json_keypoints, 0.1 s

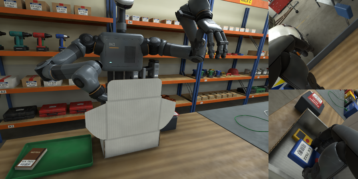R 510 -93 121, 7 0 -100, -13 99 -1, 41, tips 17 18 124, 26 75 125, 6 75 125, -15 75 121. L 575 258 418, 0 0 -100, -100 0 0, 96, tips 17 13 122, 29 -106 123, 6 -107 125, -18 -107 121. Base. Camera 1087 -128 439, -93 21 -29, 21 98 4
{"right": {"points": [501.0, -93.5, 240.3, 513.6, -123.4, 120.8, 505.4, -63.0, 120.4], "thumb": [17.0, 17.7, 123.6], "index": [26.1, 75.2, 124.9], "middle": [5.6, 75.0, 124.5], "ring": [-15.1, 74.5, 120.9]}, "left": {"points": [574.6, 258.3, 537.9, 516.5, 258.3, 417.9, 632.5, 258.3, 417.9], "thumb": [16.9, 12.7, 121.9], "index": [29.1, -106.0, 123.5], "middle": [5.6, -106.9, 124.6], "ring": [-18.0, -107.0, 121.0]}, "base": [0.0, 0.0, 0.000]}

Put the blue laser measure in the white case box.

{"right": {"points": [496.5, -62.4, 237.7, 508.5, -84.5, 118.1, 502.2, -38.5, 118.0], "thumb": [18.1, 35.8, 120.4], "index": [25.2, 65.2, 123.3], "middle": [5.6, 69.1, 123.2], "ring": [-15.0, 72.1, 120.8]}, "left": {"points": [574.1, 258.1, 538.1, 516.1, 258.0, 418.1, 632.1, 258.0, 418.1]}}
